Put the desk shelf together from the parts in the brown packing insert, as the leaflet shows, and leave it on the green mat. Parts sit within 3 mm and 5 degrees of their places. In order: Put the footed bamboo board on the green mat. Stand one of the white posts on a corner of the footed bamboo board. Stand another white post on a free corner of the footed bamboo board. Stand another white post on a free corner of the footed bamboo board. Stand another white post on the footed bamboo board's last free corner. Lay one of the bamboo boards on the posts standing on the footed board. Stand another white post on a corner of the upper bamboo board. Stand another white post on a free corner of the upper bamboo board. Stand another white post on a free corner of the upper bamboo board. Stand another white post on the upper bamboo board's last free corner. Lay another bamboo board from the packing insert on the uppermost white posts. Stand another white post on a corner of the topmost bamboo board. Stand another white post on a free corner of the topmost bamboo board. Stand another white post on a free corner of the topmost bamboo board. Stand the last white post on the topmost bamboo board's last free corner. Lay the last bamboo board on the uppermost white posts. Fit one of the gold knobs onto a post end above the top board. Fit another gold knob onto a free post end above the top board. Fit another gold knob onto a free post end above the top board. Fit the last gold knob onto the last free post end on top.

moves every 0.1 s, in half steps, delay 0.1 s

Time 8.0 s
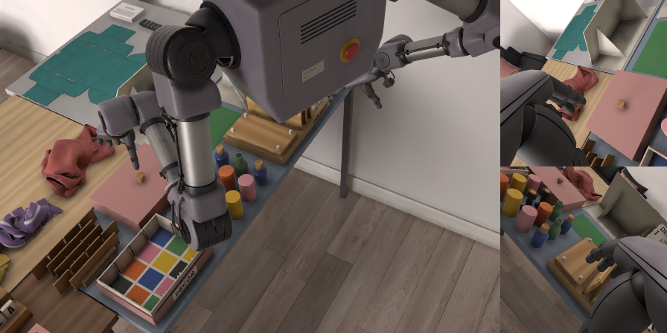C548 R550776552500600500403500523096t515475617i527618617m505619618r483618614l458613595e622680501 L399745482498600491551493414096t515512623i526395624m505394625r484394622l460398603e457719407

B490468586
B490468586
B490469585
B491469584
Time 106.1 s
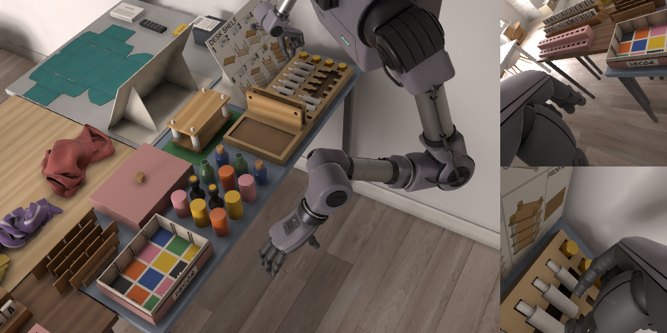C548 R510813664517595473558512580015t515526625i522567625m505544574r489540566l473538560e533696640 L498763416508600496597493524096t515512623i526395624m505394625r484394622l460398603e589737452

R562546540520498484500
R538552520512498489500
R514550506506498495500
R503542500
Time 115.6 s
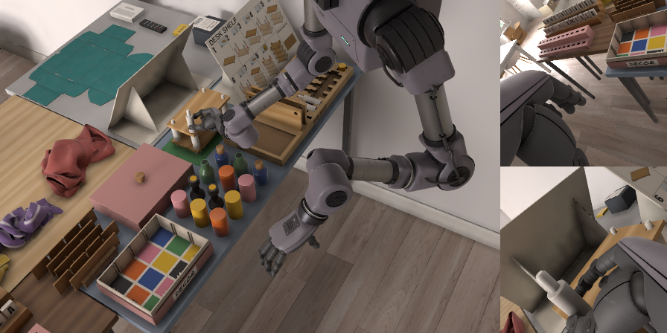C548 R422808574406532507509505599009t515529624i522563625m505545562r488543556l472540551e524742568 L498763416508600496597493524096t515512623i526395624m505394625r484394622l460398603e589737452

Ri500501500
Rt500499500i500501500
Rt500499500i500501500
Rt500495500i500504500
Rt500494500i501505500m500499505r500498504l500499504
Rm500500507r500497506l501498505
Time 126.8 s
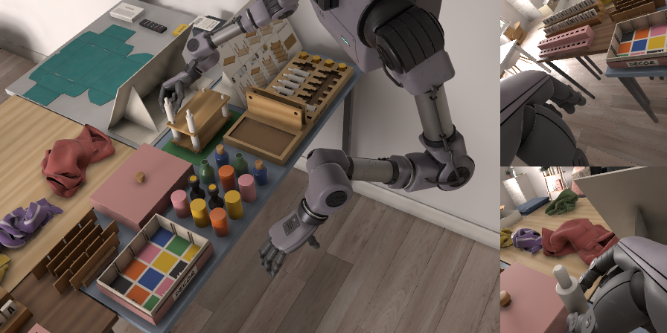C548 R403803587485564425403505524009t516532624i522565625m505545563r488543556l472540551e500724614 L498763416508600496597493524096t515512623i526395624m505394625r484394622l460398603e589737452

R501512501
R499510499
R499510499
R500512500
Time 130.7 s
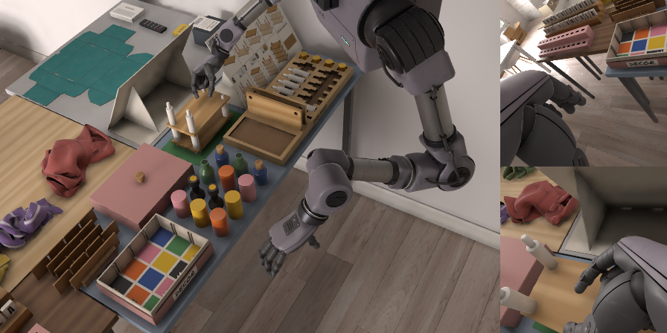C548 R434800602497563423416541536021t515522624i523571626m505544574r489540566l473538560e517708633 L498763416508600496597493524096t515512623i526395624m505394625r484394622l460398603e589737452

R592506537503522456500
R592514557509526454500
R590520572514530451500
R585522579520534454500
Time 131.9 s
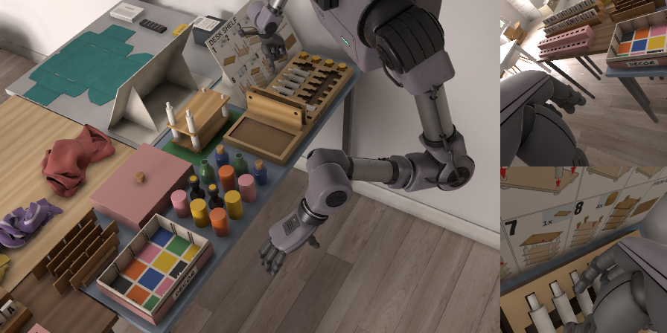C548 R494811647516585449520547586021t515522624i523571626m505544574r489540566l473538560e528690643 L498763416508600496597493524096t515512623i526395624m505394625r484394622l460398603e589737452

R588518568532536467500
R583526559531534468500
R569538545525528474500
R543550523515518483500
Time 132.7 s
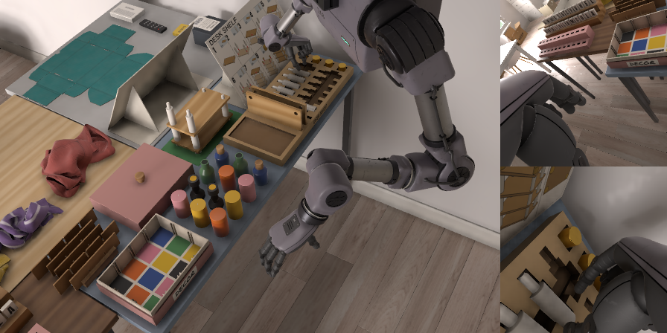C548 R518825664530589467557511581021t515522624i523571626m505544574r489540566l473538560e532714627 L498763416508600495597493524096t515512623i526395624m505394625r484394622l460398603e589737452

hold
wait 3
Rt500502500i500498500
R500502500t500501500i500499500
R500506497500502503500t500506499i499493499l500500499
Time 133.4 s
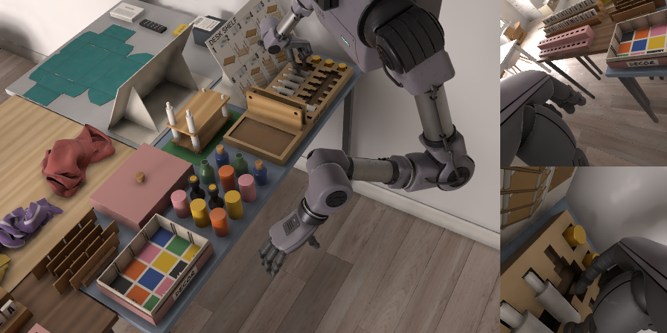C548 R517827664530590467557511581020t515522624i523571626m505544574r489540566l473538560e531716625 L498763416508600496597493524096t515512623i526395624m505394625r484394622l460398603e589737452

R500508497t500501500i500498500l500500501
R499508499t500501500i500498500l500500501
R499508499t500509498i499492498m500500499r500500499l500500499
R500508500t499500500i500500501m500500501r500500501l500500499
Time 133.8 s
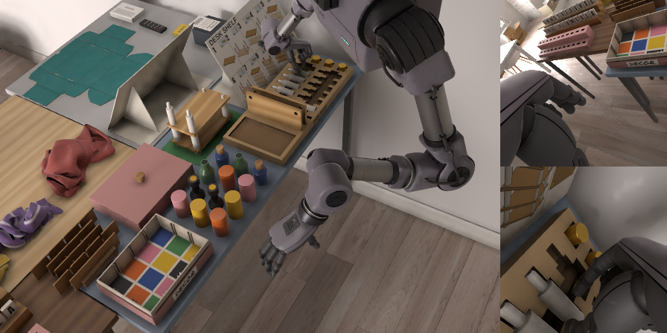C548 R517828664528590467558512581015t515525624i522567626m505544574r489540566l473538560e530718624 L498763416508600496597493524096t515512623i526395624m505394625r484394622l460398603e589737452

R500510500t499499501i500502501m500500501r500500501
R500510500t500496501
R500510500
R500510500
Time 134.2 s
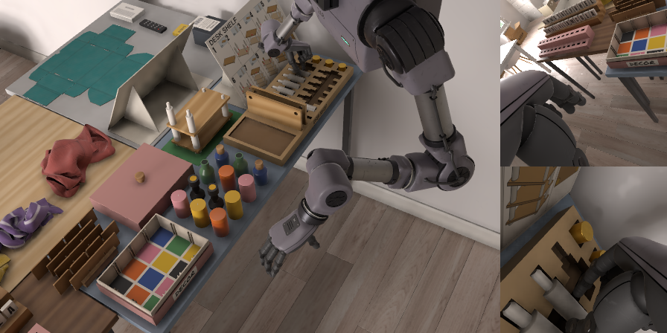C548 R517830663528590466558512581014t515526624i522566626m505543575r489540566l473538559e529720622 L498763416508600496597493524096t515512623i526395624m505394625r484394622l460398603e589737452

R500510500
R500510500
R500510500
R500510500
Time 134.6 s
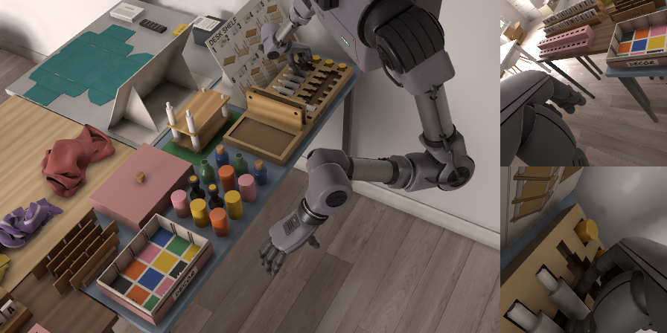C548 R517832663528590466558512581014t515526624i522567626m505543575r489540566l473538559e527722620 L498763416508600496597493524096t515512623i526395624m505394625r484394622l460398603e589737452

hold
hold
hold
Rt500503500i500495499
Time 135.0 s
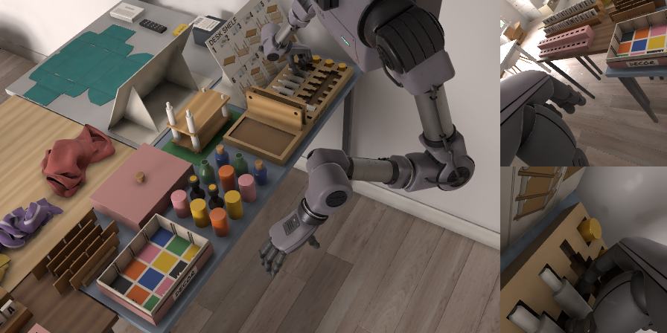C548 R517834664528590467558512581014t515526624i522567626m505543575r489540566l473538559e525723619 L498763416508600496597493524096t515512623i526395624m505394625r484394622l460398603e589737452

Rt500504500i499493499
Rt500504500
Ri500496499
Rt501511497i499489496m500500498r500500498l500500499
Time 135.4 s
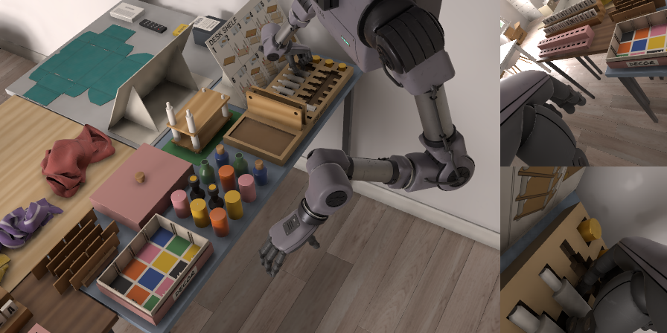C548 R517834664528590467558512581011t515528625i522564626m505543575r489540566l473538559e525723619 L498763416508600496597493524096t515512623i526395624m505394625r484394622l460398603e589737452

Rt502518494i499482493m500500497r500500497l500500497
Rt502521493i498479492m500500497r500500497
R499500499i498478491m500500497r500500497l500500498
R499492499m500500497r500500497l500500498
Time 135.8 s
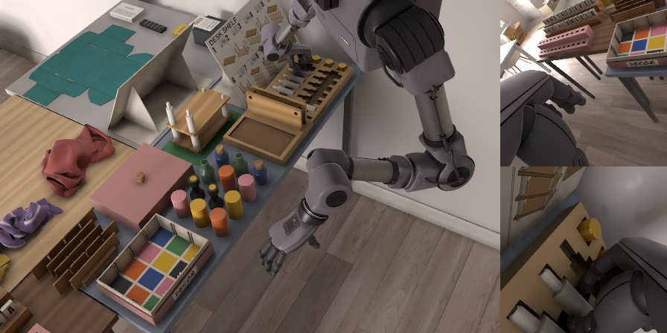C548 R517834664528590467558512581008t514531624i522563626m505544571r489540563l473538556e525723619 L498763416508600496597493524096t515512623i526395624m505394625r484394622l460398603e589737452

R499478501m500500497r500500497l500500498
R497462503499500501500m500500497r500500497l500500498
R493452504498500504500
R481452504493498513500t506519494m500500497r500501497l500501498
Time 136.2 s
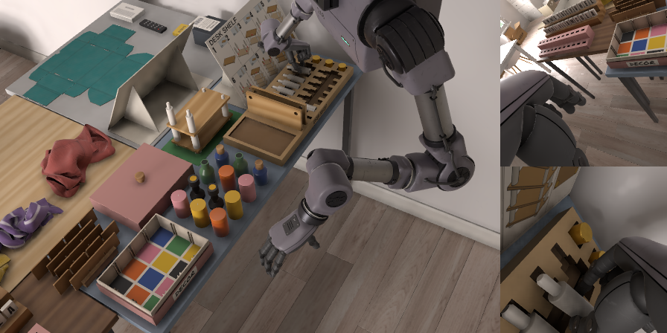C548 R517828664527590466558512581007t512531624i522562625m505544568r489540559l473538554e529719624 L498763416508600496597493524096t515512623i526395624m505394625r484394622l460398603e589737452

R463454499482496528500
R448464494475494543500m500500497l500501498
R441480487470494550500m500501498r500501499l500501499
R436488481471494554500
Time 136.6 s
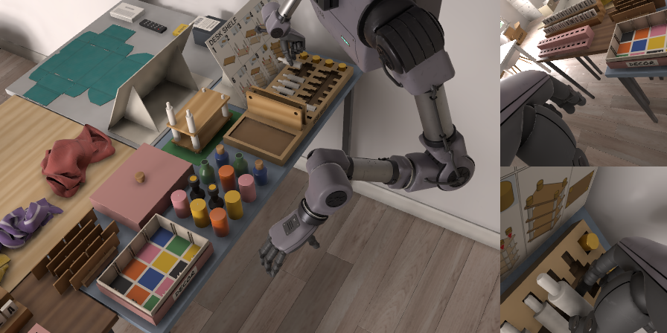C548 R507819663508589455549536580008t513531624i522562625m505544564r488541557l473539552e533702637 L498763416508600496597493523096t515512623i526395624m505394625r484394622l460398603e589737452

R434490477474494557500
R436488475478494562500m500501499r500501499l500501499
R437486471484494562500
R440482468492496562500
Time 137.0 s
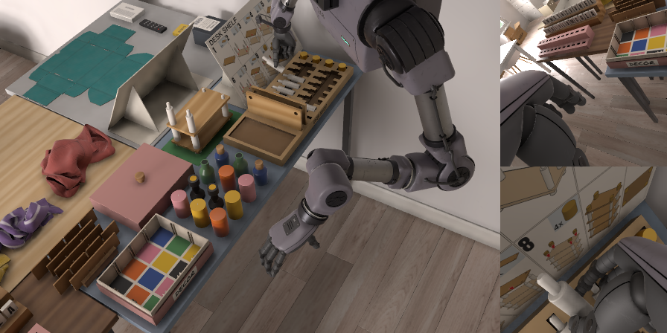C548 R492817656474576440523565572008t513531624i522562625m505545563r488542556l472540551e533693641 L498763416508600496597493524096t515512623i526395624m505394625r484394622l460398603e589737452

R439480461499498564500t506520493
R445478459504500557500e517506495
R454480463507504545500e506502497
R457480469510506537500
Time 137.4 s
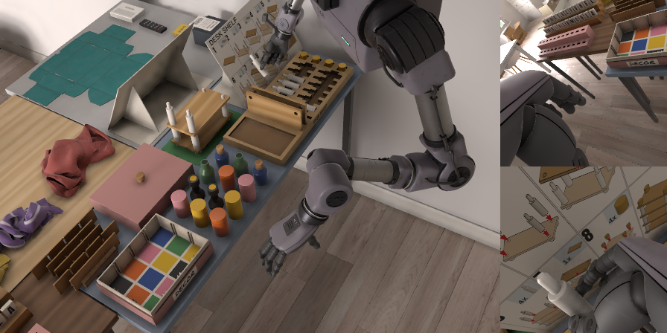C548 R479812648446558440493568573008t513531624i522562625m505545563r488543555l472540551e537693641 L498763416508600496597493524096t515512623i526395624m505394625r484394622l460398603e589737452

R461480465512506533500
R449472449517510539500
R431462433526518545500t507520494
R422458425531524539500
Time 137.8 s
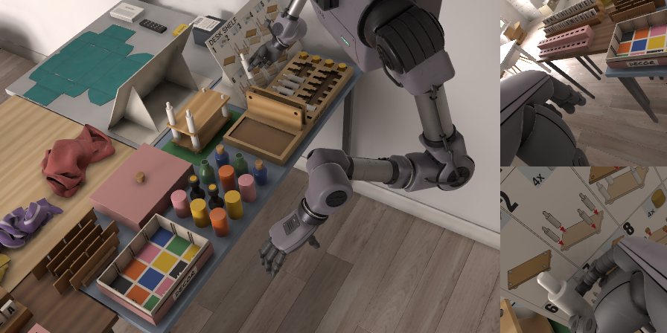C548 R467806639427547451481555581008t514531624i522562625m505545563r488543555l472540551e538695639 L498763416508600496597493524096t515512623i526395624m505394625r484394622l460398603e589737452

R416456425534526531500
R410458439533528521500
R402462452531532512500
R399474469528534507500
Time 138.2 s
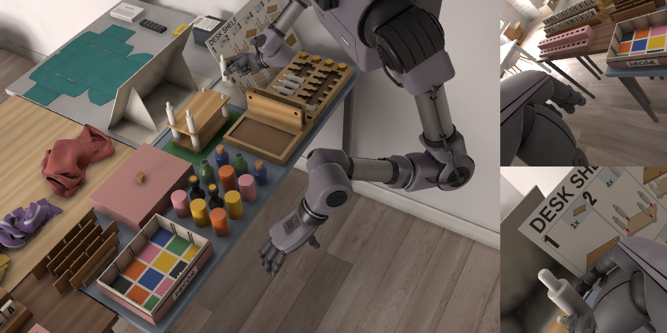C548 R450797627412540475488531594009t515530624i522562625m505545563r488543555l472540551e539706632 L498763416508600495597493524096t515512623i526395624m505394625r484394622l460398603e589737452

R403490484525532501500
R431518496517522498500
R463540502509512497500
R490544504504506499500
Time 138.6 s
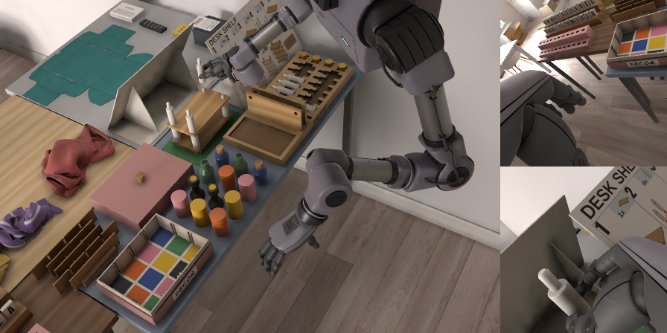C548 R429796624409541504510513599009t516530624i522562625m505545563r488543555l472540551e529722620 L498763416508600495597493524096t515512623i526395624m505394625r484394622l460398603e589737452

R499536501
R500520500
hold
hold
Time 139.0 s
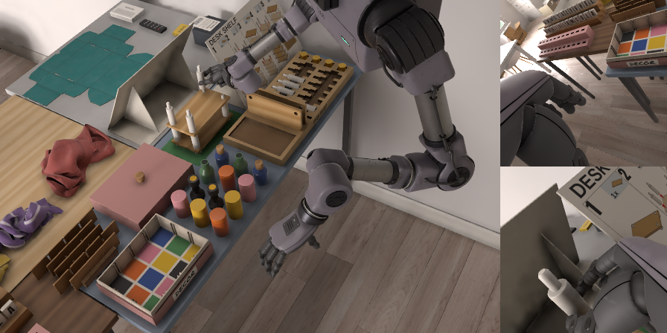C548 R428803624409541506512512599009t516530624i522562625m505545563r488543555l472540551e526728613 L498763416508600496597493524096t515512623i526395624m505394625r484394622l460398603e589737452

hold
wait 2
R501502501501500499500t503521493
R501502501504500499500
R501502501507500499500
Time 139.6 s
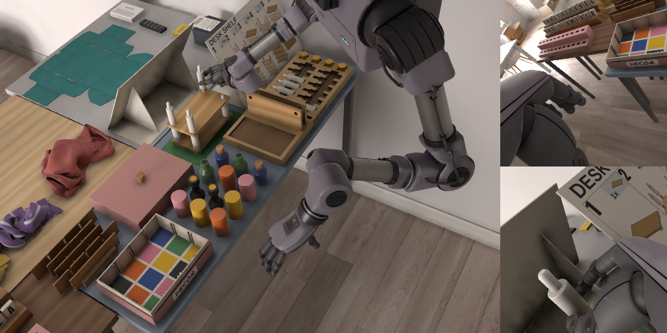C548 R429803625409542506512511599009t515530624i522562625m505545563r488543555l472540551e526728613 L498763416508600496597493524096t515512623i526395624m505394625r484394622l460398603e589737452

R500506500
R500510500503500500500
R501510499
R503512500
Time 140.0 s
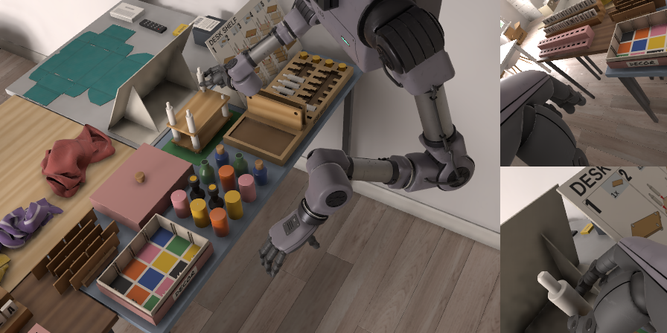C548 R429805625410542508512508599009t514530624i522562625m505545563r488543555l472540551e526729611 L498763416508600496597493524096t515512623i526395624m505394625r484394622l460398603e589737452

R500512500t506521493
R500510500
R500510500
R500512500
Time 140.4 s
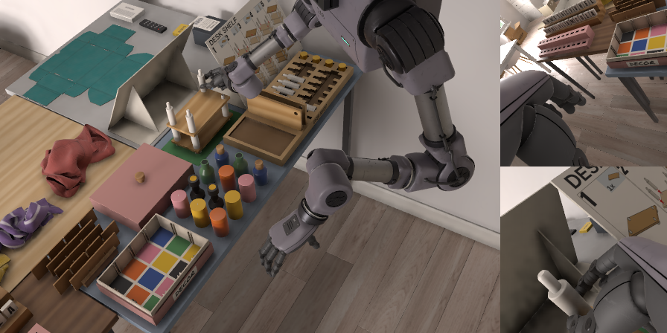C548 R429807625410542508512508599009t515530624i522562625m505545563r488543555l472540551e526730609 L498763416508600496597493524096t515512623i526395624m505394625r484394622l460398603e589737452

R500510500
hold
R500500500
hold
hold
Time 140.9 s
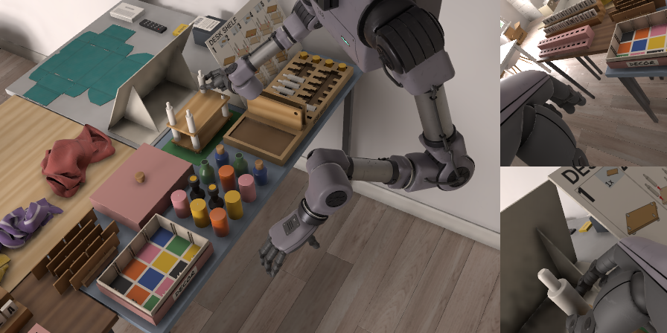C548 R429808625410542508512508599009t516530624i522562625m505545563r488543555l472540551e525731608 L498763416508600496597493524096t515512623i526395624m505394625r484394622l460398603e589737452

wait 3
Rt503516495i499484494
Rt501505499i500494499
Rt500499500i500501500
hold
hold
R500500500t500499500i500501500
Rt500497500i500503500
Rt500493500i501507500m500499503r500499503l500499502
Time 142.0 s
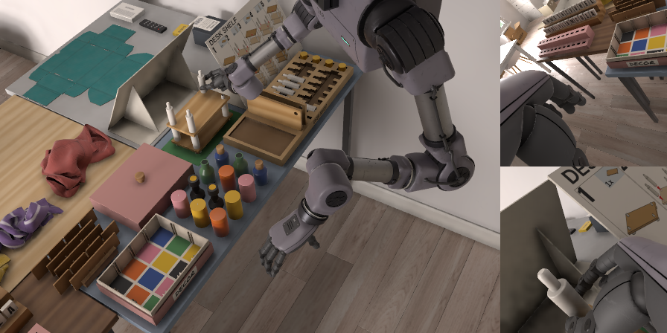C548 R429808625410542508512508599013t515528624i522565626m505545563r488543555l472540551e525731608 L498763416508600496597493524096t515512623i526395624m505394625r484394622l460398603e589737452

Rt500494500m500498507r500499505l500499504
Rt500497500m500498507r500499506l500499505
Ri500501500m500499507r500499506l500499505
Rm500500505r500499505l500499504
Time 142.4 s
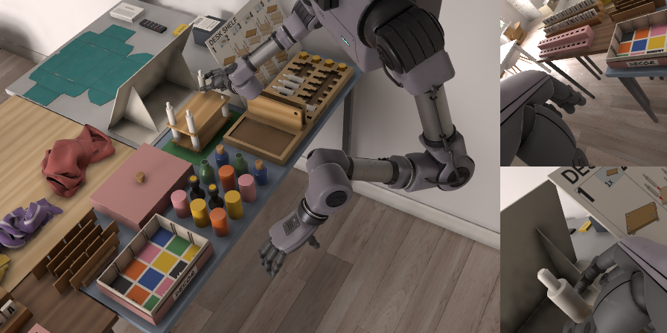C548 R429808625410542508512508599021t515522624i523571626m505543569r488541560l473539554e525731608 L498763416508600496597493524096t515512623i526395624m505394625r484394622l460398603e589737452

R503498500l500499503
R514492498r500499502l500499502
R527484497
R535480497500498500500r500500501
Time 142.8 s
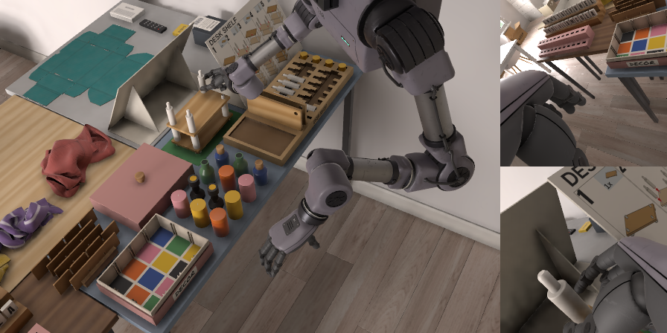C548 R430807624410542508512508599021t515522624i523571626m505543574r489540565l473538559e526730609 L498763416508600496597493524096t515512623i526395624m505394625r484394622l460398603e589737452

R541476494497494500500
R554474490490484501500
R570474492481474504500
R577484515473464501500
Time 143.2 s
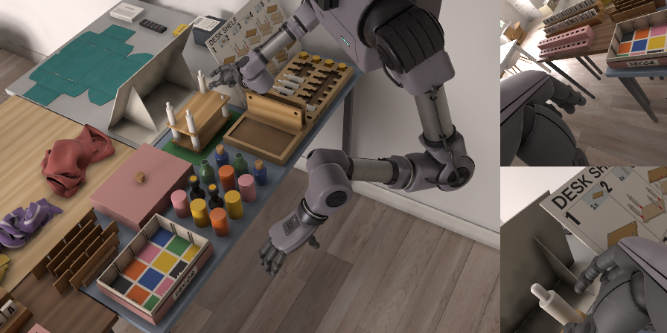C548 R438803623409542504509510599021t515522624i523571626m505543574r489540566l473537559e536724616 L498763416508600496597493524096t515512623i526395624m505394625r484394622l460398603e589737452

R579496538465456495500
R575510556459458483500
R569520562458464473500
R559526563460470463500
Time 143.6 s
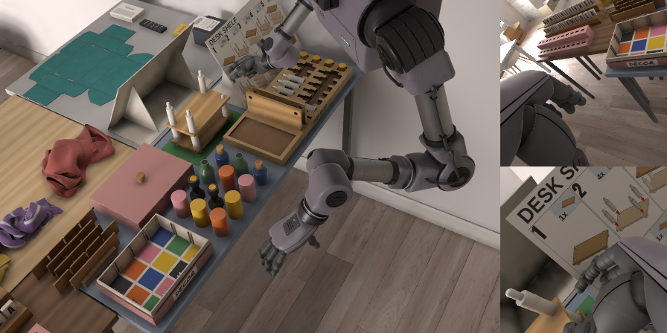C548 R457801627416542465480536591021t515522624i523571626m505543574r489540566l473537559e542705632 L498763416508600496597493523096t515512623i526395624m505394625r484394622l460398603e589737452

R553528560466478458500
R540520545476486462500
R529514531485494470500
R522512523491496473500
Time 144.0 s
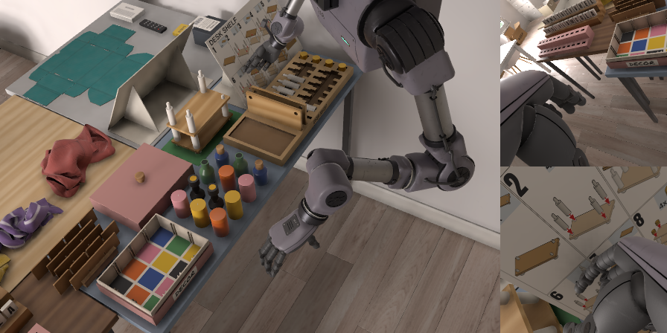C548 R469807638437549440479563574021t515522624i523571626m505543574r489540566l473537559e537693641 L498763416508600496597493523096t515512623i526395624m505394625r484394622l460398603e589737452

R521512522489496474500e491494503
R526514528491496464500e497496503
R540518534493500449500
R544514535500502442500
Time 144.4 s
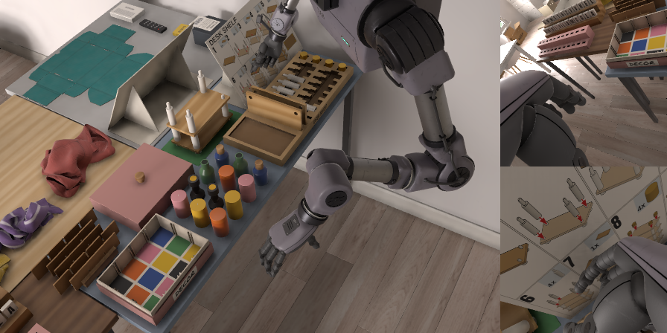C548 R475810643451557434492573568021t515522624i523571626m505543574r489540566l473537559e534691642 L498763416508600496597493524096t515512623i526395624m505394625r484394622l460398603e589738452

R547510533507504441500
R557508526513508441500
R559504522520510443500
R563502518528510449500
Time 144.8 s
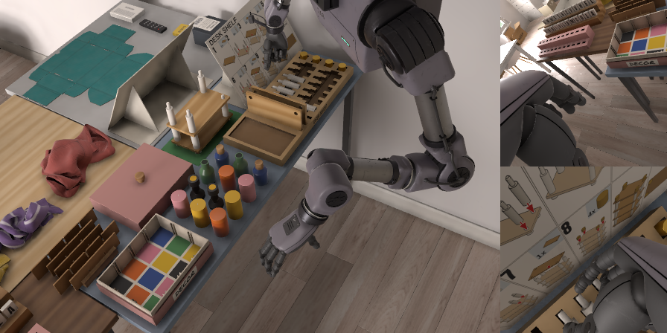C548 R488813650479575438527566570021t515522624i523571626m505543574r489540566l473537559e529688644 L498763416508600496597493524096t515512623i526395624m505394625r484394622l460398603e589738452

R569504515534510452500
R570512511537510454500
R571522508539508460500
R557536502531506471500
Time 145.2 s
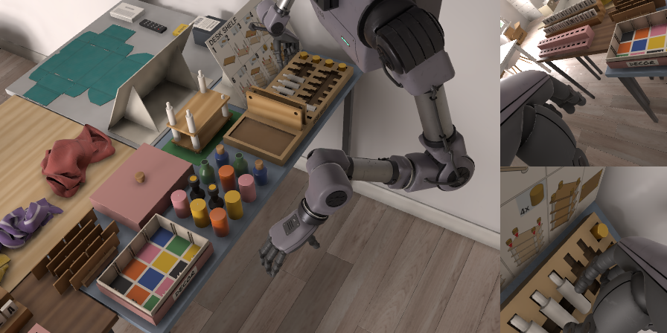C548 R503814655506591458552533579021t515522624i523571626m505543574r489540566l473537559e533694641 L498763416508600496597493524096t515512623i526395624m505394625r484394622l460398603e589738452

R533548494516504485500
R513550490504502493500
R504542493
R502526496
